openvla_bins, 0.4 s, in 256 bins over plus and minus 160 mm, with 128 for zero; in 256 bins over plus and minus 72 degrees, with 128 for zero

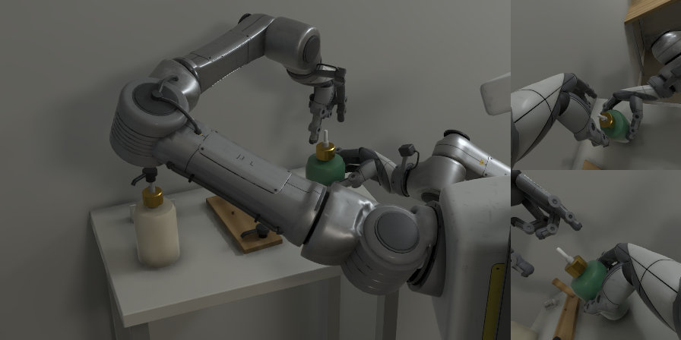R 138 10 1680, -96 26 12, -3 -51 86, 70, tips 11 7 134, 26 93 136, 7 94 135, -11 95 131. L 137 -85 1619, 3 86 51, -48 46 -75, 60, tips 10 -2 135, 21 -103 137, 5 -53 109, -11 -43 71. Camera 952, -3 -86 -51

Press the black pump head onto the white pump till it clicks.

128 128 128 128 128 128 137 128 128 128 128 128 128 128 128 128 128 128 128 128 128 128 128 128 128 180 128 131 127 127 126 127 129 129 117 128 128 128
